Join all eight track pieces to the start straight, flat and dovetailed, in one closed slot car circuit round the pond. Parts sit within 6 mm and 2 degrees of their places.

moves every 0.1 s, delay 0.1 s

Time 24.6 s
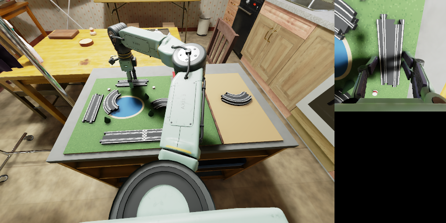C552 R449617399500600500493500600064e516555339 E496552

hold
R500500500500500500484
hold
hold
hold
hold
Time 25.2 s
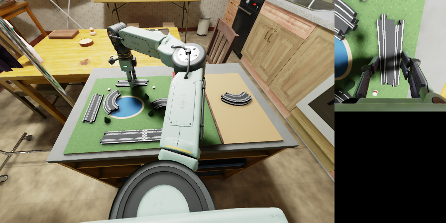C552 R449617399500600500493500600054e516555339 E496552

hold
R500500500500500500492
hold
hold
hold
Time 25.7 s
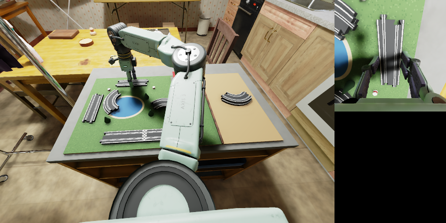C552 R449617399500600500493500600053e516555339 E496552

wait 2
R500499500
R500497500
hold
R501499499
R501502499
R501503499
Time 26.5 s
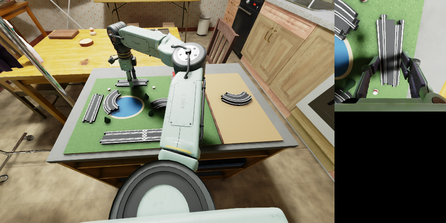C552 R449617399500600500493500600053e516555338 E496552

R500503500
hold
hold
R500501500500500500510
hold
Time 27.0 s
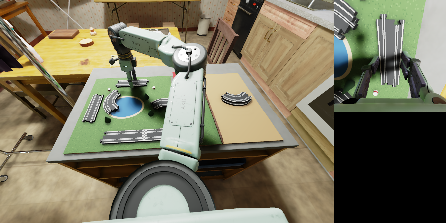C552 R449617399500600500493500600053e516555338 E496552

hold
hold
hold
hold
R500493500
R501486499
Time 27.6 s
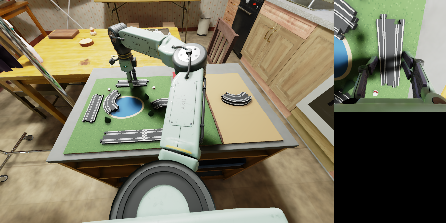C552 R449618399500600500493500600063e516555338 E496552

R505475493500498500500
R513471485500496500500
R523475475500492500500
R532485467500490500500
R536494462499488500500
